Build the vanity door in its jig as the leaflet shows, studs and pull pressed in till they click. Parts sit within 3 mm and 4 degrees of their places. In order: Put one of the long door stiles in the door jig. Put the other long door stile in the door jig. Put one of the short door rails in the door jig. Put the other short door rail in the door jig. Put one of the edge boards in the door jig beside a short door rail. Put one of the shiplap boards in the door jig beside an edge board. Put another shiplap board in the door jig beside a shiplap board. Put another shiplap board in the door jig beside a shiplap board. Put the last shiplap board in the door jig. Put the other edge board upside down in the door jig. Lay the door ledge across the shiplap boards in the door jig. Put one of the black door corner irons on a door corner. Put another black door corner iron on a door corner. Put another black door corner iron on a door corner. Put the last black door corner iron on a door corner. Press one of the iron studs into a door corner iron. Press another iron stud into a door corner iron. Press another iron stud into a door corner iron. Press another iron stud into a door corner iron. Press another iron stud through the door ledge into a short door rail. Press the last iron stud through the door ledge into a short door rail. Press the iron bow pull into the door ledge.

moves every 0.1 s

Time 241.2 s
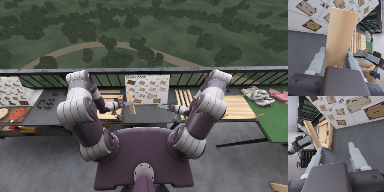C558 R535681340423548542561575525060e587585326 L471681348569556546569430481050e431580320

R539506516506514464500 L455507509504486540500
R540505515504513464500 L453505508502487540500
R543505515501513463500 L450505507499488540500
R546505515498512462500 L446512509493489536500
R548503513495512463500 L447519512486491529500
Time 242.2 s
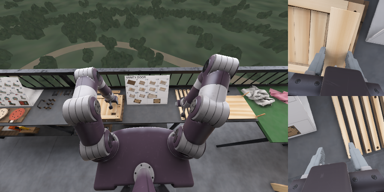C558 R579684342512594533599491489060e570560318 L429704359497599511600502502050e437583326

R517493467480513509500 L489521505489500497500
R511495478487509506500e511493496 L496511501
R511496482489507505500 L499507500
R511497482490506505500 L499506501
R509496483492505504500 L499504500500500500500
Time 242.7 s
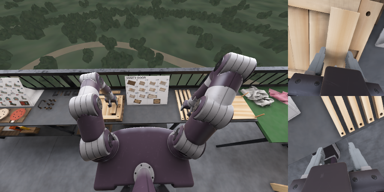C558 R586683330503600505596498473060e577557314 L426714361500600501600500502050e434594330

R508495486495504504500
R505497491497503502500 L500499499
hold
hold
hold
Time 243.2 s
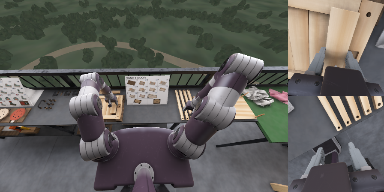C558 R588682326500600500595500469060e579556312 L426714361500600501600500502050e434595330

R500499499
L500499498
L500500494502500500500
L500501491505500501500
L499503492
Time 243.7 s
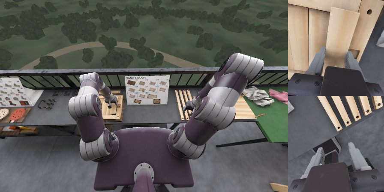C558 R588682326500600500595500469060e579556312 L426714359500600504600500501050e434594329

L499504494502500500500
L500503495
L500502496
L500503498498500500500
L500505500495500500500
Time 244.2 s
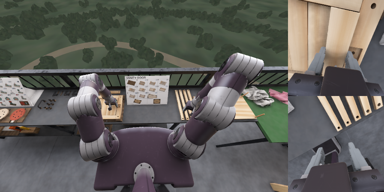C558 R588682326500600500595500469060e579556312 L426717358500600504600500502050e433595329

L501505500
L501503500
hold
hold
hold
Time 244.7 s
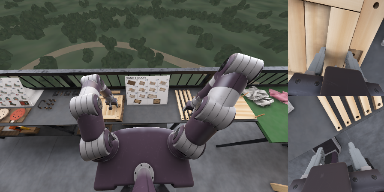C558 R588682326500600500595500469060e579556312 L426718358499600501600500501050e434597330

hold
L500499499499500500500
hold
L500502499
L500504499
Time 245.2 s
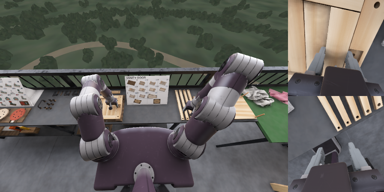C558 R588682326500600500595500469060e579556312 L426719358500600500600500502050e434598330

L500503499
L499501499
hold
hold
hold
L500499499500500500510
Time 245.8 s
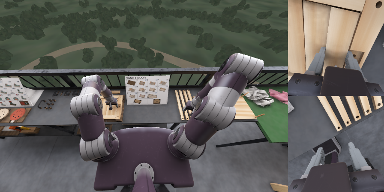C558 R588682326500600500595500469060e579556312 L426720358500600500600500501050e434599330

hold
hold
hold
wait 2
R494501504500497500489 L500491499
R488502510501492500500 L500481498
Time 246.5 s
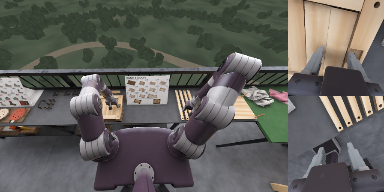C558 R587682327500600500596500472049e578557313 L426717358499600500600501501060e434598330

R481504517502485499500 L497469494
R475505523502478499500 L493460486500498499500
R470506527502470499500 L485457471500492499500
R469507529503465498500 L477460456499487500500
R469507528503463498500 L474462448499484500500
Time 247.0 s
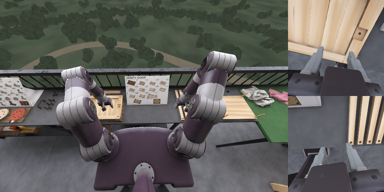C558 R573686341502600504597497523049e568560321 L419696343500600501599500515060e430577320

R470506527503462498500 L474464448499483500500
R471506527503462497500 L477468453499485500500
R471506527503462497500 L481473460498489500500
R471506527503462497500 L486481470498493500500
R471507527504463497500 L491488481499496500500
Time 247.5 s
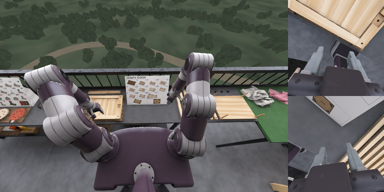C558 R557690357502599510558491581049e555565329 L409682322500600501594500535060e424561303

R470507528504463497500 L495494491499498500500
R468507529503464497500
R469507528503468497500 L500499498
R472506525503474497500
R479504519502483498500
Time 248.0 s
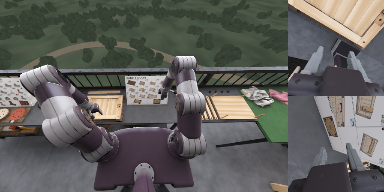C558 R542694371501599515504485599049e544572334 L408682321500600500593500536060e423559301

R486502512502490500500
R493501506
hold
R501499499500499500500
R501499499
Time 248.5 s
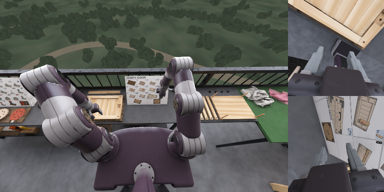C558 R539694374499599516497484599049e542574335 L408682321500600500593500536060e423559301

hold
hold
hold
B500503500
B500510500
B500518500
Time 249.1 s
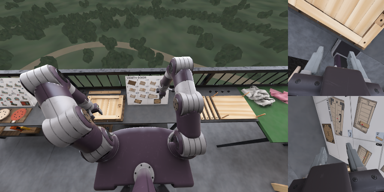C558 R538695374499599516497484599049e541574335 L407681321500600500593500536060e422560301

B500524500
B501531501
B501538501
B501544500
B501549500
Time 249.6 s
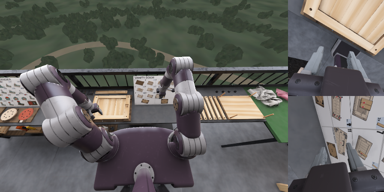C558 R539695374499599516497484599049e544574335 L407681321500600500593500536060e425560301

L499500499 B501553501
B500558501
B500561501
B501565501
B501568501
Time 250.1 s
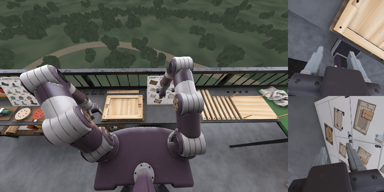C558 R539694374499599516497484599049e545574335 L408681321500600500593500536060e426560301

B501569501
B501569501
B501570501
B501570501
B501568501
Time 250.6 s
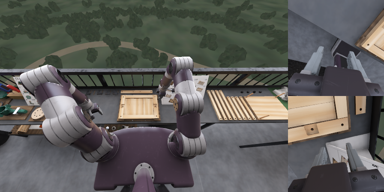C558 R539694374499599516497484599049e546574335 L408682321500600500593500536060e427560301

B501567501
B501563501
B501561501
B501555501
B501551501
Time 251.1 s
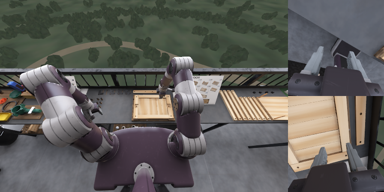C558 R540694374500599516497484599049e546574335 L408682321500600500593500536060e427560301

B501545500
B501540500
B500534501
B500527501
B500520500
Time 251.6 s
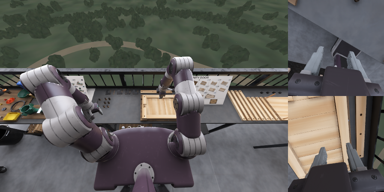C558 R540694374500599516497484599049e544574335 L409682321500600500593500536060e426559301

B500513500
B500506500
hold
hold
hold
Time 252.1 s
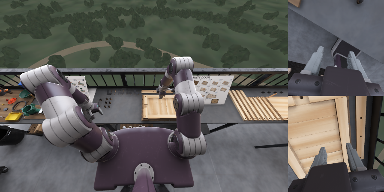C558 R539695374499599516497484599049e542574335 L408682321500600500593500536060e423559301

hold
R500501505
R500504513
R500508523
R501512533500501500500
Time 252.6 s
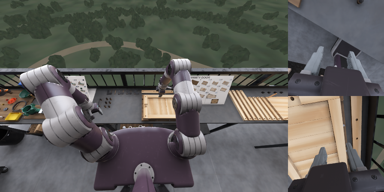C558 R539697382499599515497485599049e542579337 L408682321500600500593500536060e423560301

R501516542
R500517547501501500500
R500516544
R500513537
R500508526
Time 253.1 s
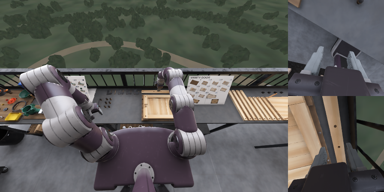C558 R539706404500599515499485599049e542600343 L408682321500600500593500536060e423560300

R501504516
R501502507
hold
hold
hold
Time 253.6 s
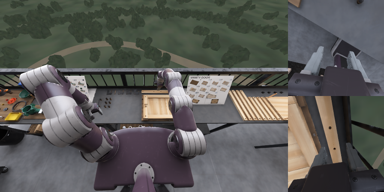C558 R539707407500599516499484599049e542606344 L408682321500600500593500536060e423560301

R500506500
R501515500
R501526499501501500500
R501532499
R501530498
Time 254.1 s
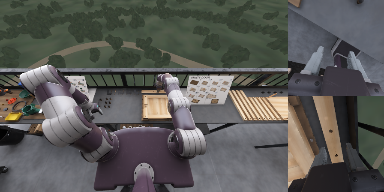C558 R539719407500599516500484599049e542617344 L408682321500600500593500536060e423560300

R501523498
R501518499
R500513499
R500506499
hold
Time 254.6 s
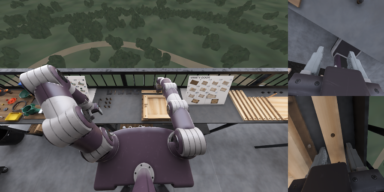C558 R539726407500599516500484599049e542627343 L408682321500600500593500536060e423560301

hold
R500496499
R500489499
R501478500
R501470498
